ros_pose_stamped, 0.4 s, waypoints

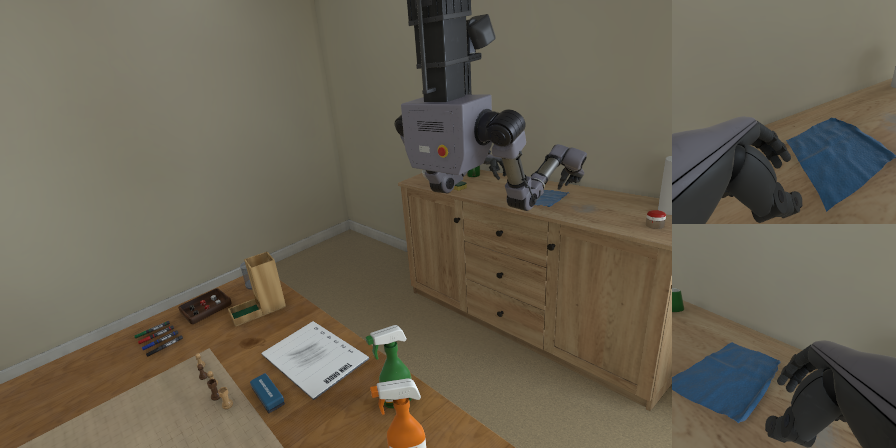R 602 -156 976, 4 39 -92, 99 8 7, 41, tips 15 19 124, 23 75 125, 5 74 125, -11 40 66, -27 38 60. L 601 153 976, 4 -39 -92, -99 8 -7, 40, tips 15 -19 125, 23 -74 126, 5 -74 125, -11 -40 66, -27 -38 60. Base. Camera -1289 -1058 1737, 52 76 -39, 78 -61 -16
right_pose: {position: {x: 0.6017, y: -0.1560, z: 0.9758}, orientation: {x: -0.658, y: -0.725, z: -0.161, w: 0.122}}
right_gripper: {position: 0.0406}
right_thumb: {thumb_x: 0.0151, thumb_y: 0.0190, thumb_z: 0.1244}
right_index: {index_x: 0.0230, index_y: 0.0747, index_z: 0.1252}
right_middle: {middle_x: 0.0050, middle_y: 0.0743, middle_z: 0.1254}
right_ring: {ring_x: -0.0113, ring_y: 0.0401, ring_z: 0.0663}
right_little: {little_x: -0.0270, little_y: 0.0375, little_z: 0.0598}
left_pose: {position: {x: 0.6014, y: 0.1533, z: 0.9765}, orientation: {x: 0.658, y: -0.725, z: 0.161, w: 0.121}}
left_gripper: {position: 0.0399}
left_thumb: {thumb_x: 0.0149, thumb_y: -0.0194, thumb_z: 0.1246}
left_index: {index_x: 0.0229, index_y: -0.0742, index_z: 0.1255}
left_middle: {middle_x: 0.0050, middle_y: -0.0743, middle_z: 0.1255}
left_ring: {ring_x: -0.0113, ring_y: -0.0399, ring_z: 0.0663}
left_little: {little_x: -0.0270, little_y: -0.0376, little_z: 0.0598}
base: {forward: 0.0000, left: 0.0000, turn_left: 0.000}

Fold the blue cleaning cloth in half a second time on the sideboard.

right_pose: {position: {x: 0.6362, y: -0.1286, z: 0.9476}, orientation: {x: -0.664, y: -0.731, z: -0.126, w: 0.097}}
right_gripper: {position: 0.0384}
right_thumb: {thumb_x: 0.0151, thumb_y: 0.0196, thumb_z: 0.1244}
right_index: {index_x: 0.0230, index_y: 0.0737, index_z: 0.1252}
right_middle: {middle_x: 0.0050, middle_y: 0.0737, middle_z: 0.1254}
right_ring: {ring_x: -0.0113, ring_y: 0.0400, ring_z: 0.0661}
right_little: {little_x: -0.0274, little_y: 0.0383, little_z: 0.0592}
left_pose: {position: {x: 0.6337, y: 0.1260, z: 0.9474}, orientation: {x: 0.668, y: -0.727, z: 0.126, w: 0.096}}
left_gripper: {position: 0.0381}
left_thumb: {thumb_x: 0.0149, thumb_y: -0.0200, thumb_z: 0.1245}
left_index: {index_x: 0.0230, index_y: -0.0737, index_z: 0.1255}
left_middle: {middle_x: 0.0050, middle_y: -0.0738, middle_z: 0.1255}
left_ring: {ring_x: -0.0113, ring_y: -0.0402, ring_z: 0.0658}
left_little: {little_x: -0.0269, little_y: -0.0374, little_z: 0.0591}
base: {forward: 0.0001, left: 0.0000, turn_left: 0.000}
